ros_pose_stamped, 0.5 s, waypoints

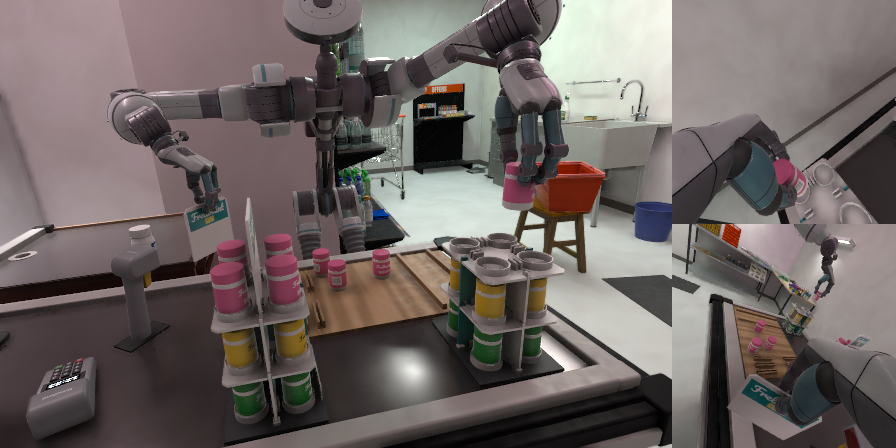R 402 -402 224, 5 7 -100, 64 76 8, 0, tips 21 48 153, 30 67 154, 5 68 155. L 900 154 342, 0 -1 -100, -99 13 0, 36, tips 21 -30 153, 30 -87 155, 5 -87 155. Camera 1427 -242 469, -93 17 -31, 20 98 -7
right_pose: {position: {x: 0.4019, y: -0.4022, z: 0.2236}, orientation: {x: 0.343, y: 0.938, z: 0.041, w: 0.012}}
right_gripper: {position: 0.0000}
right_thumb: {thumb_x: 0.0209, thumb_y: 0.0477, thumb_z: 0.1529}
right_index: {index_x: 0.0300, index_y: 0.0668, index_z: 0.1545}
right_middle: {middle_x: 0.0052, middle_y: 0.0675, middle_z: 0.1546}
left_pose: {position: {x: 0.8998, y: 0.1543, z: 0.3415}, orientation: {x: 0.659, y: -0.752, z: 0.005, w: 0.004}}
left_gripper: {position: 0.0365}
left_thumb: {thumb_x: 0.0214, thumb_y: -0.0298, thumb_z: 0.1529}
left_index: {index_x: 0.0303, index_y: -0.0868, index_z: 0.1547}
left_middle: {middle_x: 0.0055, middle_y: -0.0866, middle_z: 0.1547}

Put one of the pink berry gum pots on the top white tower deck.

right_pose: {position: {x: 0.4022, y: -0.4019, z: 0.2239}, orientation: {x: 0.343, y: 0.938, z: 0.041, w: 0.012}}
right_thumb: {thumb_x: 0.0220, thumb_y: 0.0632, thumb_z: 0.1477}
right_index: {index_x: 0.0290, index_y: 0.0579, index_z: 0.1503}
right_middle: {middle_x: 0.0057, middle_y: 0.0622, middle_z: 0.1522}
left_pose: {position: {x: 0.9247, y: 0.1753, z: 0.2781}, orientation: {x: 0.780, y: -0.625, z: 0.005, w: -0.003}}
left_gripper: {position: 0.0216}
left_thumb: {thumb_x: 0.0223, thumb_y: -0.0355, thumb_z: 0.1522}
left_index: {index_x: 0.0301, index_y: -0.0824, index_z: 0.1540}
left_middle: {middle_x: 0.0055, middle_y: -0.0853, middle_z: 0.1544}
